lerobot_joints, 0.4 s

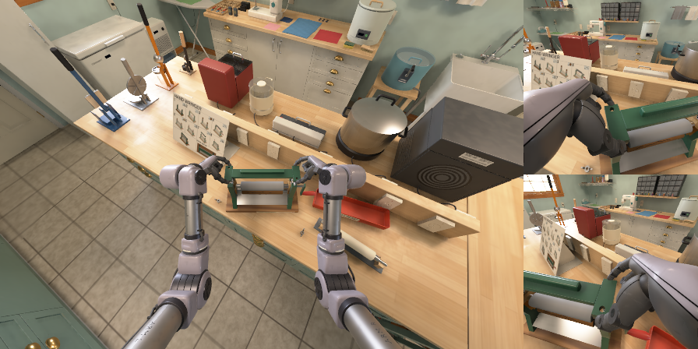R joints 22 -3 102 21 -83 22, 589 -150 284, 0 56 -83, 100 -8 -5, 44, tips 14 7 124, 24 87 126, 5 44 64, -12 42 57, -27 39 52. L joints 22 -4 101 19 -83 22, 589 143 284, 0 -56 -83, -100 -8 5, 44, tips 14 -7 124, 24 -87 126, 5 -44 64, -12 -41 57, -28 -39 52. Torso joints 796. Base. Head 0 60. Camera 226 0 902, 50 0 -87, 0 -100 0
{"right_j1.pos": 21.7, "right_j2.pos": -3.2, "right_j3.pos": 101.5, "right_j4.pos": 20.7, "right_j5.pos": -83.2, "right_j6.pos": 22.1, "right_grip.pos": 45, "right_thumb_x.pos": 14.0, "right_thumb_y.pos": 7.0, "right_thumb_z.pos": 124.4, "right_index_x.pos": 24.2, "right_index_y.pos": 87.4, "right_index_z.pos": 125.8, "right_middle_x.pos": 5.0, "right_middle_y.pos": 43.6, "right_middle_z.pos": 64.0, "right_ring_x.pos": -11.6, "right_ring_y.pos": 41.5, "right_ring_z.pos": 56.9, "right_little_x.pos": -27.4, "right_little_y.pos": 38.5, "right_little_z.pos": 52.3, "left_j1.pos": 21.8, "left_j2.pos": -4.4, "left_j3.pos": 101.5, "left_j4.pos": 19.5, "left_j5.pos": -83.2, "left_j6.pos": 21.8, "left_grip.pos": 45, "left_thumb_x.pos": 14.0, "left_thumb_y.pos": -7.0, "left_thumb_z.pos": 124.3, "left_index_x.pos": 24.2, "left_index_y.pos": -87.4, "left_index_z.pos": 125.8, "left_middle_x.pos": 5.0, "left_middle_y.pos": -43.6, "left_middle_z.pos": 63.7, "left_ring_x.pos": -11.6, "left_ring_y.pos": -40.9, "left_ring_z.pos": 57.1, "left_little_x.pos": -27.5, "left_little_y.pos": -39.1, "left_little_z.pos": 52.0, "t1.pos": 795.7, "forward.pos": 0.0, "left.pos": 0.0, "turn_left.pos": 0.0, "pan.pos": 0.0, "tilt.pos": 60.1}

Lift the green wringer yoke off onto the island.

{"right_j1.pos": 22.2, "right_j2.pos": -3.0, "right_j3.pos": 101.8, "right_j4.pos": 21.0, "right_j5.pos": -83.8, "right_j6.pos": 22.3, "right_grip.pos": 30, "right_thumb_x.pos": 17.0, "right_thumb_y.pos": 30.0, "right_thumb_z.pos": 122.3, "right_index_x.pos": 22.2, "right_index_y.pos": 65.8, "right_index_z.pos": 123.9, "right_middle_x.pos": 5.0, "right_middle_y.pos": 44.6, "right_middle_z.pos": 63.0, "right_ring_x.pos": -11.6, "right_ring_y.pos": 42.5, "right_ring_z.pos": 55.9, "right_little_x.pos": -27.4, "right_little_y.pos": 39.5, "right_little_z.pos": 51.3, "left_j1.pos": 22.4, "left_j2.pos": -4.0, "left_j3.pos": 101.6, "left_j4.pos": 20.0, "left_j5.pos": -83.9, "left_j6.pos": 22.0, "left_grip.pos": 31, "left_thumb_x.pos": 17.0, "left_thumb_y.pos": -29.2, "left_thumb_z.pos": 122.3, "left_index_x.pos": 22.3, "left_index_y.pos": -66.4, "left_index_z.pos": 123.7, "left_middle_x.pos": 5.0, "left_middle_y.pos": -44.6, "left_middle_z.pos": 62.7, "left_ring_x.pos": -11.6, "left_ring_y.pos": -41.9, "left_ring_z.pos": 56.1, "left_little_x.pos": -27.5, "left_little_y.pos": -40.1, "left_little_z.pos": 51.0, "t1.pos": 795.9, "forward.pos": 0.0, "left.pos": 0.0, "turn_left.pos": 0.0, "pan.pos": 0.0, "tilt.pos": 60.1}
